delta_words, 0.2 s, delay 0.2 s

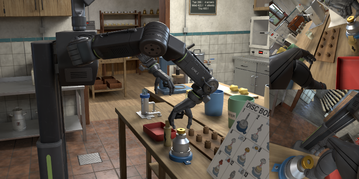R 179 409 1097, 0 100 0, -99 0 14, 43, tips 13 11 104, 20 67 106, 6 67 105, -8 34 56, -18 32 50. L 137 344 1398, 1 100 -1, -92 1 40, 60, tips 13 -3 104, 20 -76 105, 6 -75 105, -9 -34 55, -18 -32 50. Base. Camera 546, 0 23 97, 100 2 0

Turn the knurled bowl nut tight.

R left 2 down 19 ccw 28t500500500i500500500m500500500r500500500l501500500 L left 1 tipaway 0 open 1t500500500i500500500l500500500 B500500500
